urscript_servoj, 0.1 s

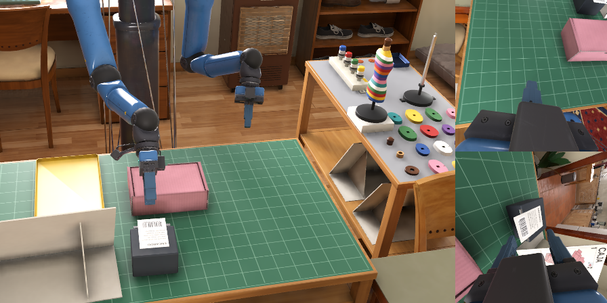R joints -16 34 67 -18 -55 -66, 783 -75 136, 76 -5 -64, 64 -4 77, 64. L joints 30 -14 133 28 -87 -38, 438 298 126, 65 -17 -74, -26 -97 0, 0. Torso joints 667. Base. Camera 2059 -242 1190, -79 23 -57, 24 97 6
servoj([-0.2767, 0.5992, 1.1721, -0.3188, -0.9526, -1.1552]) # right
rq_move(80) # right
servoj([0.5172, -0.2385, 2.3162, 0.4923, -1.5151, -0.6576]) # left
rq_move(255) # left
set_torso([0.667])
set_base([0.000, 0.000, 0.0000])

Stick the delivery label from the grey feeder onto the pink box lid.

servoj([-0.2688, 0.6158, 1.0782, -0.3272, -0.8660, -1.1408]) # right
servoj([0.5165, -0.2384, 2.3150, 0.4917, -1.5141, -0.6576]) # left
set_base([0.000, 0.000, 0.0001])
